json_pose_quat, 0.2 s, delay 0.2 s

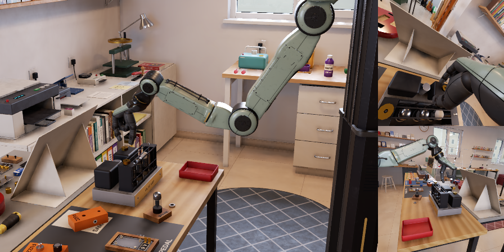R 717 -118 205, 1 0 -100, 82 -58 0, 23, tips 19 27 149, 20 86 150, 8 52 89, -14 48 80. Base. Camera 383 1571 839, 5 -94 -32, -100 -6 0
{"arm": {"position": [0.717, -0.118, 0.205], "rotation": [0.001, 0.889, 0.459, 0.002], "gripper": 0.023, "thumb": [0.019, 0.027, 0.149], "index": [0.020, 0.086, 0.150], "middle": [0.008, 0.052, 0.089], "ring": [-0.014, 0.048, 0.080]}, "base": [0.000, 0.000, 0.000]}

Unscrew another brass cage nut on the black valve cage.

{"arm": {"position": [0.698, -0.026, 0.204], "rotation": [0.001, 0.937, 0.350, 0.001], "thumb": [0.019, 0.026, 0.149], "index": [0.019, 0.085, 0.150]}, "base": [0.000, 0.000, -0.001]}
